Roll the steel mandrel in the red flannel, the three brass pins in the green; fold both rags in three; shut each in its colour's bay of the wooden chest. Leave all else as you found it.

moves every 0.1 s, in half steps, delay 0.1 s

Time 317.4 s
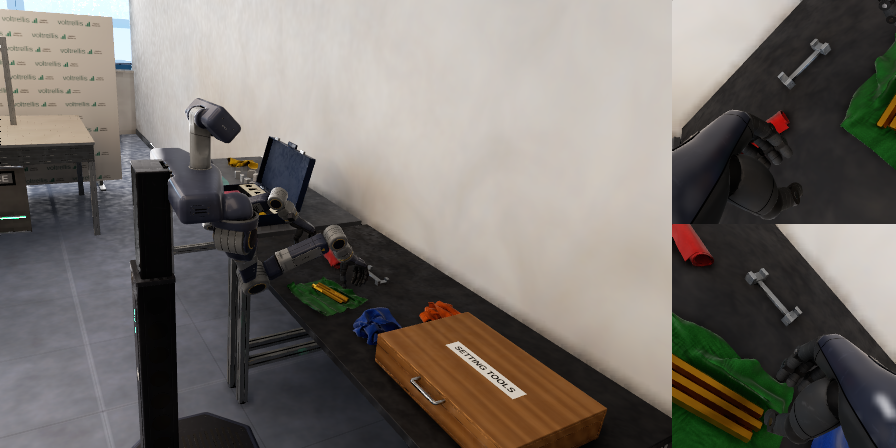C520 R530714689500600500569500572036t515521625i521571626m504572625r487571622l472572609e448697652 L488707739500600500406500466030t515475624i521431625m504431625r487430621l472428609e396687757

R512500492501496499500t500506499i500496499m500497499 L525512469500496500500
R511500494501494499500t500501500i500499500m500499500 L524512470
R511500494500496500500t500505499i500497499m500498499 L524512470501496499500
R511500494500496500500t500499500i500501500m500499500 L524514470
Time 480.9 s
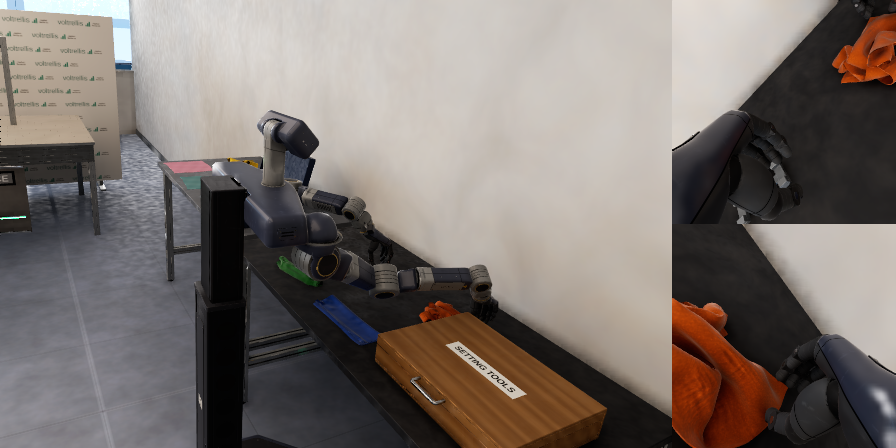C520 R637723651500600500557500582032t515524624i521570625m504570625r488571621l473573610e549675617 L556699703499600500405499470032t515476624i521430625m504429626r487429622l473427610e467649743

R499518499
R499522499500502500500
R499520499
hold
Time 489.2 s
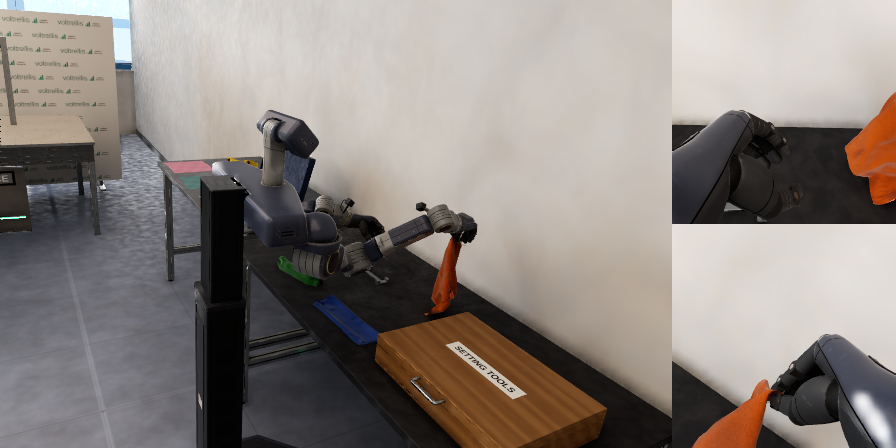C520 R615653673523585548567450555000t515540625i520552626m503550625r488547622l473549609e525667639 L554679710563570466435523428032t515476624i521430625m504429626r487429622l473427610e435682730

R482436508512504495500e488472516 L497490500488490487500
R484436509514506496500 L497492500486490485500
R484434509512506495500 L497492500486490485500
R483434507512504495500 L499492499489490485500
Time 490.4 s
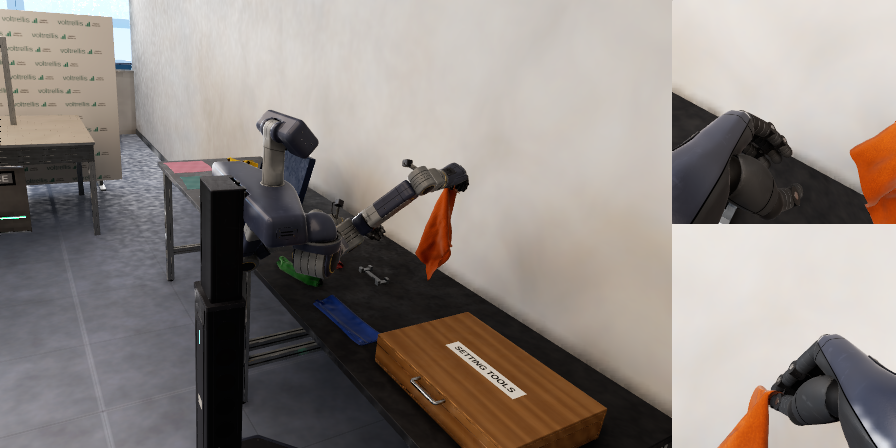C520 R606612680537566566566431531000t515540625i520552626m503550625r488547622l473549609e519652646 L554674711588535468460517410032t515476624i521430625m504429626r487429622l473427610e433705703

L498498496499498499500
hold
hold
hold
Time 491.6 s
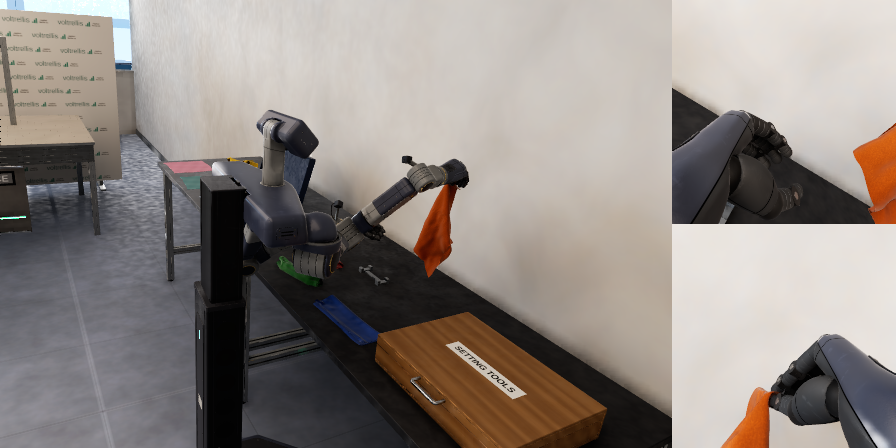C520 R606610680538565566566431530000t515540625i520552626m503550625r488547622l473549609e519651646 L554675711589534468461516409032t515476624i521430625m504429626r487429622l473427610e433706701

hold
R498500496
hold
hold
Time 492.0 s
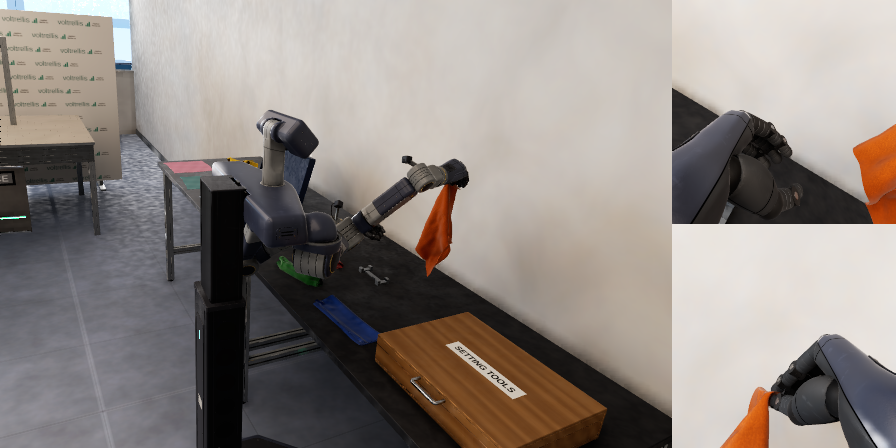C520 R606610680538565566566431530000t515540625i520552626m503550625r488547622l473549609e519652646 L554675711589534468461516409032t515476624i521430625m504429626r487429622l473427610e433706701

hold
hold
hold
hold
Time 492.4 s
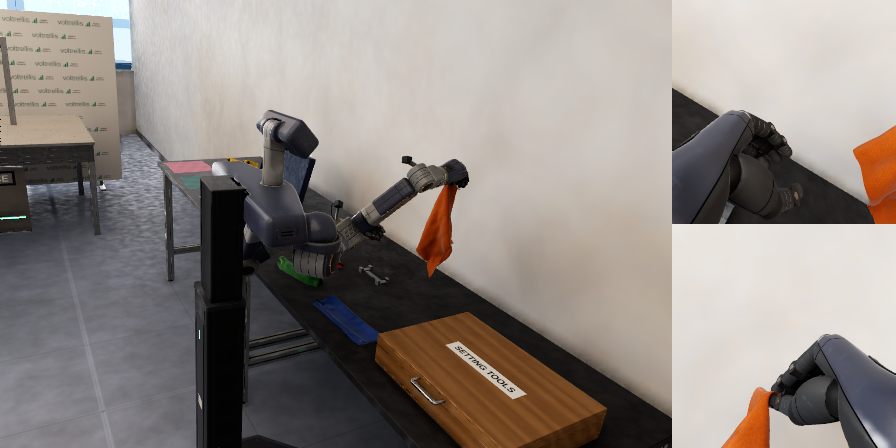C520 R606610680538565566566431530000t515540625i520552626m503550625r488547622l473549609e519652646 L554675711589534468461516409032t515476624i521430625m504429626r487429622l473427610e433706701

hold
hold
hold
hold
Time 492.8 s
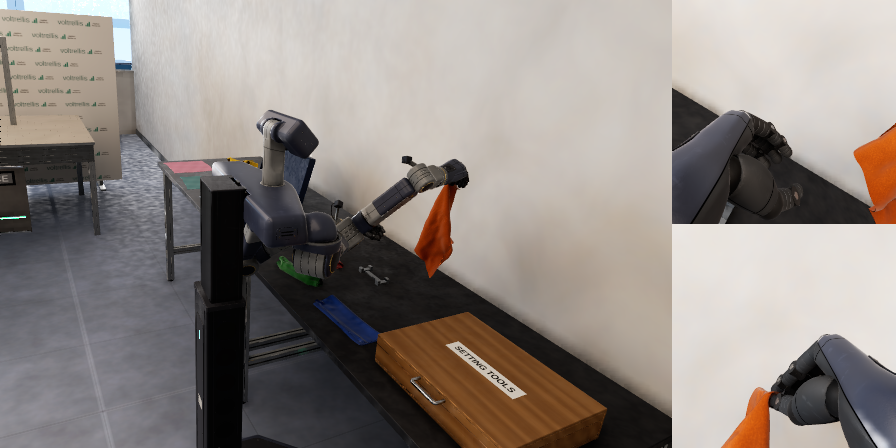C520 R606610680538565566566431530000t515540625i520552626m503550625r488547622l473549609e519652646 L554675711589534468461516409032t515476624i521430625m504429626r487429622l473427610e433706701

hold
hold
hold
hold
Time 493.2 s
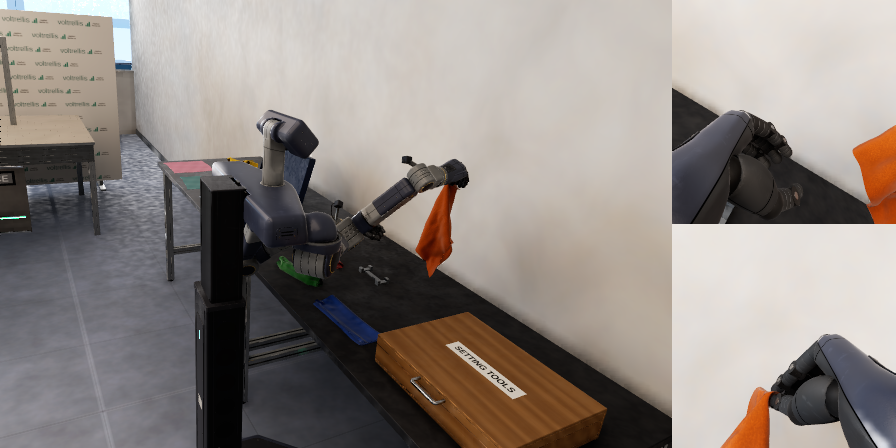C520 R606610680538565566566431530000t515540625i520552626m503550625r488547622l473549609e519652646 L554675711589534468461516409032t515476624i521430625m504429626r487429622l473427610e433706701

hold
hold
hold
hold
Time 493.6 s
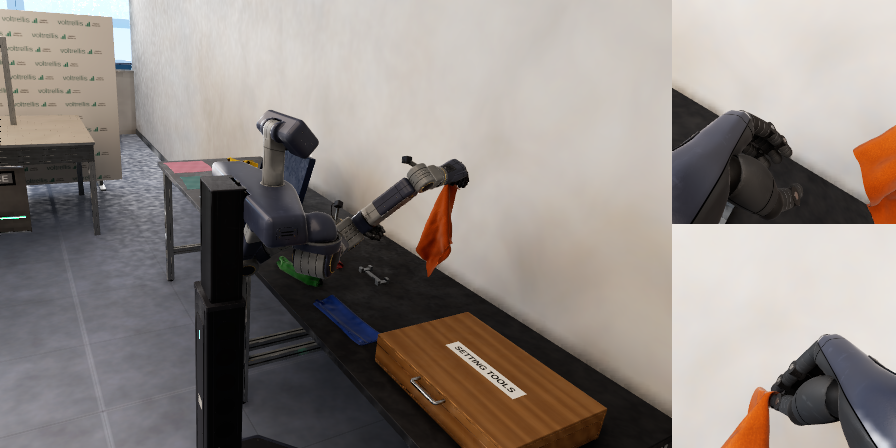C520 R606610680538565566566431530000t515540625i520552626m503550625r488547622l473549609e519652646 L554675711589534468461516409032t515476624i521430625m504429626r487429622l473427610e433706701

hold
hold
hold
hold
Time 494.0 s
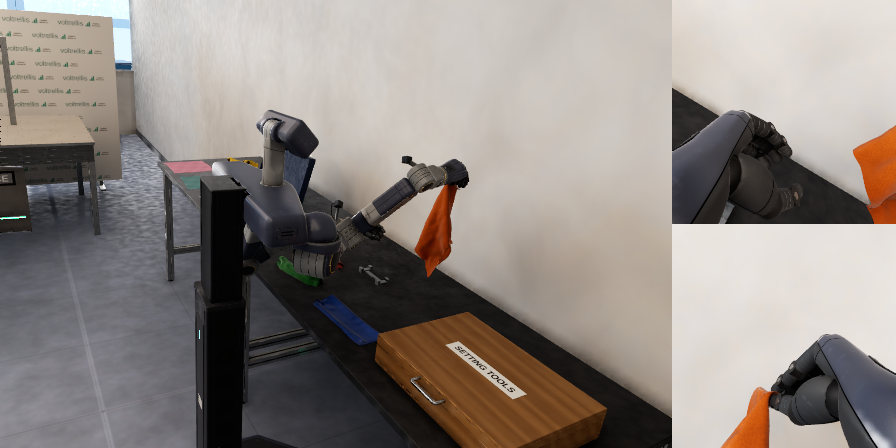C520 R606610680538565566566431530000t515540625i520552626m503550625r488547622l473549609e519652646 L554675711589534468461516409032t515476624i521430625m504429626r487429622l473427610e433706701

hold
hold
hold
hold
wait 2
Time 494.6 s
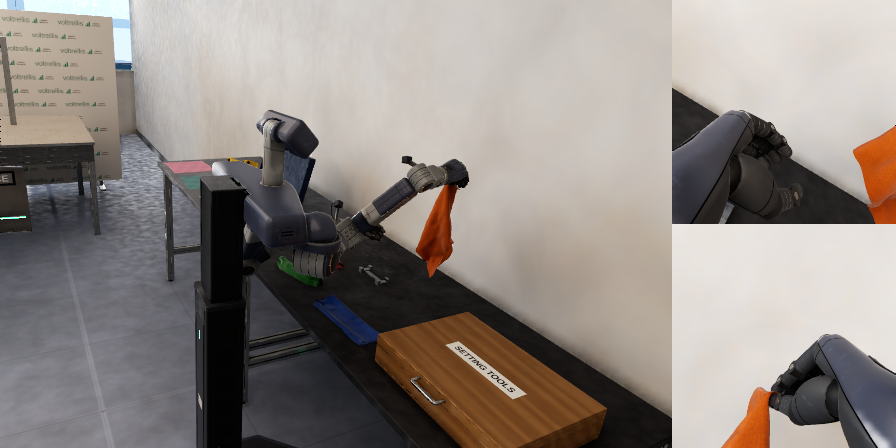C520 R606610680538565566566431530000t515540625i520552626m503550625r488547622l473549609e519652646 L554675711589534468461516409032t515476624i521430625m504429626r487429622l473427610e433706701

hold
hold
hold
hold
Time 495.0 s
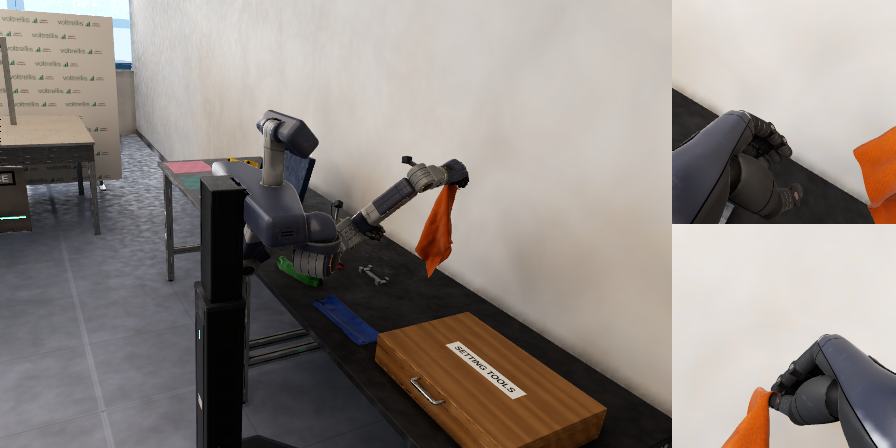C520 R606610680538565566566431530000t515540625i520552626m503550625r488547622l473549609e519652646 L554675711589534468461516409032t515476624i521430625m504429626r487429622l473427610e433706701

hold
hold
R497498495500496500500 L501496499500504500500
R493498493500490500500 L504494498499506499500
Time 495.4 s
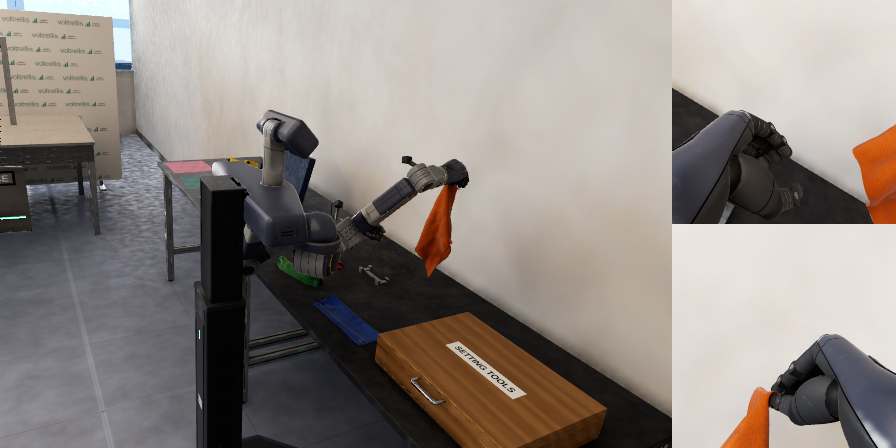C520 R606610680537565567565431531000t515540625i520552626m503550625r488547622l473549609e519651646 L554674711588534467460516410032t515476624i521430625m504429626r487429622l473427610e433705702

R490498491500486500500 L507494498496508499500
R489498488500482500500 L510494498496512499500
R489498488500480500500 L511492499496512499500
R488498489500480500500 L513490498496512499500e498468547
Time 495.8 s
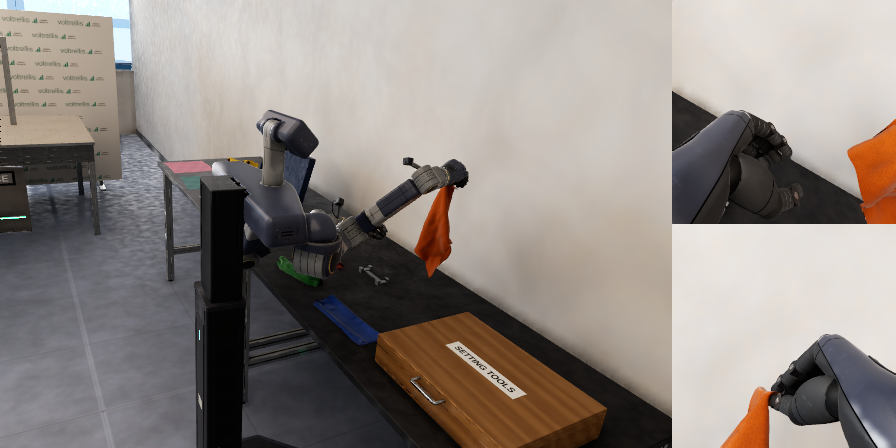C520 R603610679528565571561431539000t515540625i520552626m503550625r488547622l473549609e523650645 L556673711585532459453513413032t515476624i521430625m504429626r487429622l473427610e433701710

R487496488501480501500 L510490498496512499500e498466547
R487496488501480501500e514484496 L510492498496512499500
R488498489500480500500e514480496 L511492499496512499500
R488498489500480500500e515484495 L513490498496514499500
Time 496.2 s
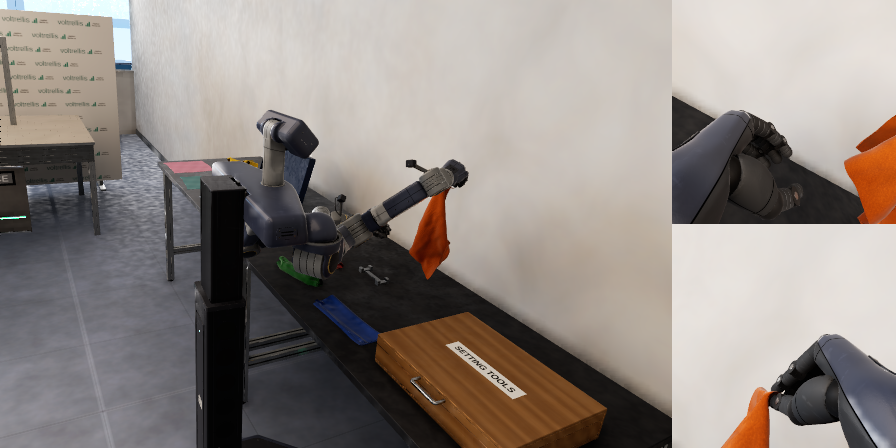C520 R600610677517565574554431548000t515540625i520552626m503550625r488547622l473549609e526646644 L559671711581530450445511417032t515476624i521430625m504429626r487429622l473427610e432694719

R488498489500480500500 L511492499496514499500
R488498489500480500500 L510492498497512497500
R487498488500480500500 L511492497496512499500
R487498488501480501500 L513490498496512499500
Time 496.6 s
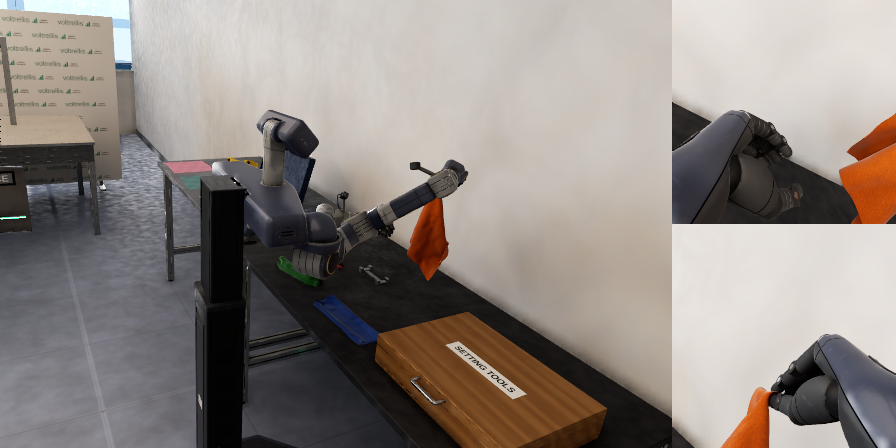C520 R597610676506565576546431555000t515540625i520552626m503550625r488547622l473549609e530643642 L562670711576528441437509423032t515476624i521430625m504429626r487429622l473427610e432684728

R488498489501478501500 L511490499496512499500
R488498489500480500500 L510492498496512499500
R488498489500480500500 L511492497496514499500e508430539
R488498489500480500500 L511492499496512499500e513428536
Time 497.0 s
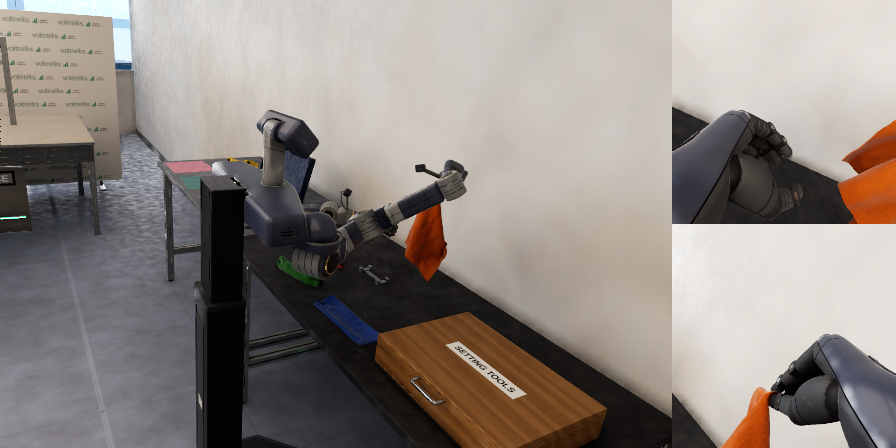C520 R595609674494565576537431562000t515540625i520552626m503550625r488547622l473549609e534640640 L564668710570525433430507429032t515476624i521430625m504429626r487429622l473427610e433671736

R487498491500480500500 L513492501496510499500e516452525
R487498491500480500500 L513492501494510498500e519488509
R488498489501480499500 L513490498494512498500e521526495
R488498489501480501500 L511490497496512499500e525550484
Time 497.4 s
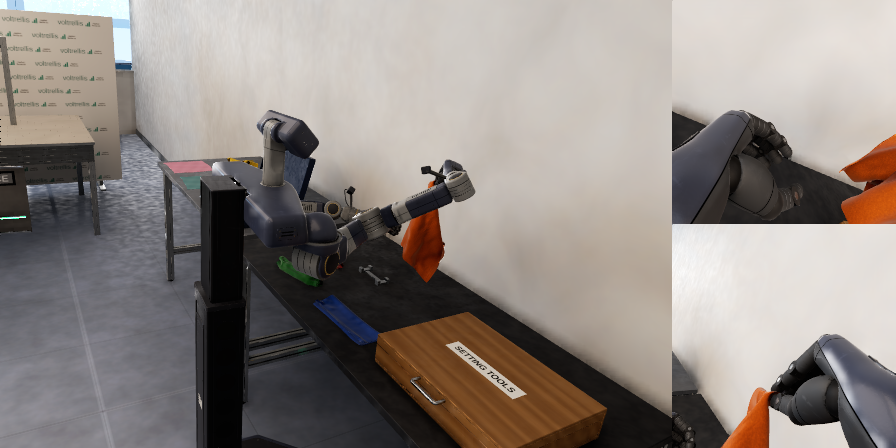C520 R592609673483565574527431567000t515540625i520552626m503550625r488547622l473549609e538638638 L567666711565521427424505435032t515476624i521430625m504429626r487429622l473427610e437667739

R487498491501480501500 L511490497496512499500e527550484
R488498489500480500500 L511492497496512499500e528538487
R491498492500484500500 L508492497496510499500e525526490
R493498493500488500500 L505494497497508497500e518516495
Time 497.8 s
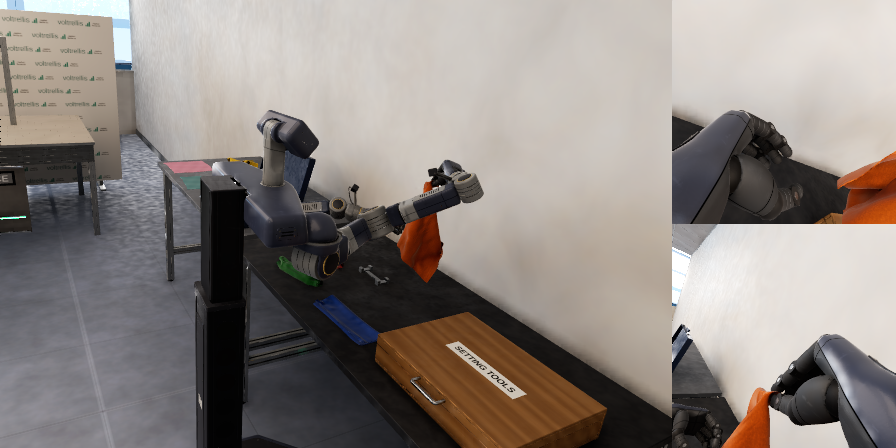C520 R589609671473564571519431570000t515540625i520552626m503550625r488547622l473549609e540636636 L569665711558518421419503441032t515476624i521430625m504429626r487429622l473427610e441674736

L501496496499504499500
hold
hold
L499498499
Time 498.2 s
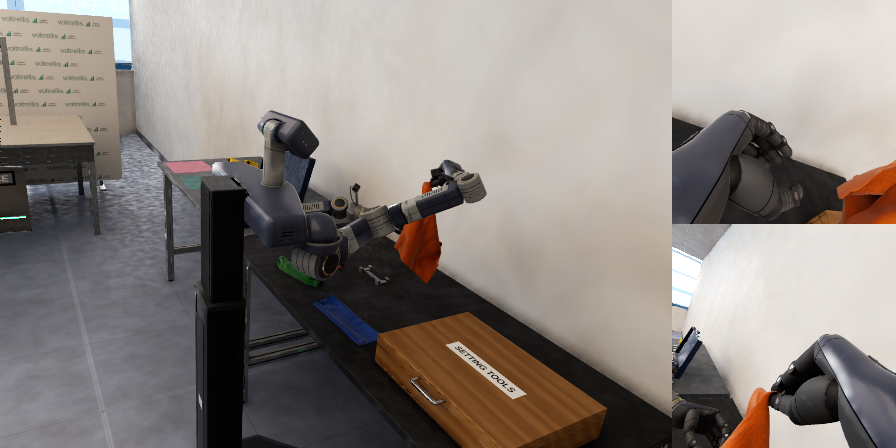C520 R588609671470564570516431570000t515540625i520552626m503550625r488547622l473549609e541635635 L570664710557517419418503443032t515476624i521430625m504429626r487429622l473427610e443675736

hold
hold
hold
hold
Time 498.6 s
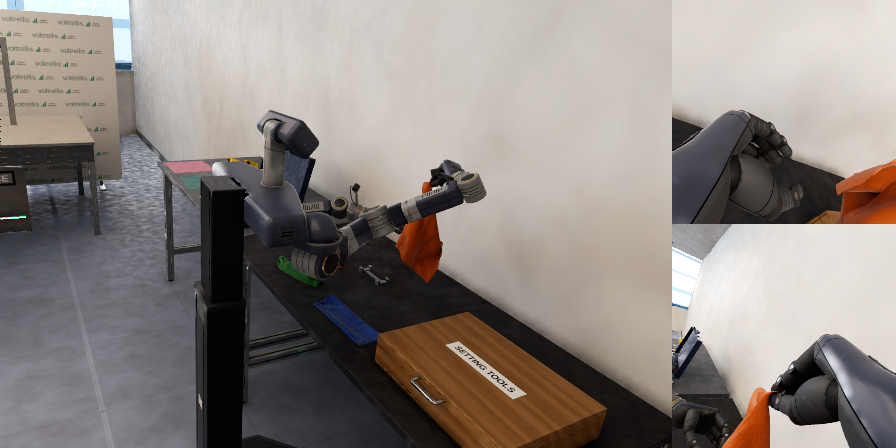C520 R589609671470564570516431570000t515540625i520552626m503550625r488547622l473549609e541635635 L570664711557517419418503443032t515476624i521430625m504429626r487429622l473427610e443675736

hold
hold
hold
hold
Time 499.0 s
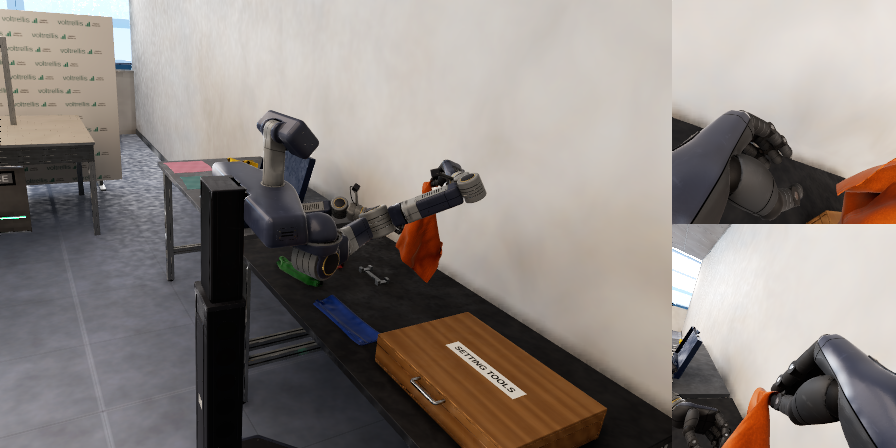C520 R588609671470564570516431570000t515540625i520552626m503550625r488547622l473549609e541635635 L570664711557517419418503443032t515476624i521430625m504429626r487429622l473427610e443675736

hold
hold
hold
L498492487501496501500
L497484476501494501500
